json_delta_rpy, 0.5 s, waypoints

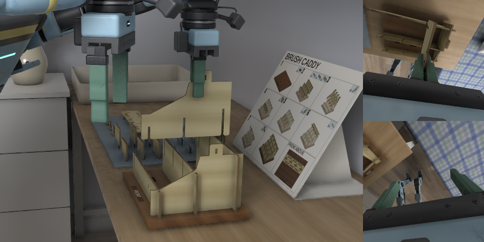R 462 -276 1042, 0 1 -100, 1 -100 -1, 110. L 552 60 999, 0 1 -100, 36 -93 -1, 3. Base. Camera 637 -994 1200, -10 96 -24, 99 11 2

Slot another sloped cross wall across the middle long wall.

{"right": {"position": {"x": 0.0, "y": 0.0, "z": -0.1}}, "left": {"position": {"x": 0.4, "y": 4.0, "z": -67.8}, "rotation": {"roll": -0.1, "pitch": -0.3, "yaw": 1.0}, "grip": 0.00}, "base": {"forward": -0.2, "left": -0.2, "turn_left": 0.0}}
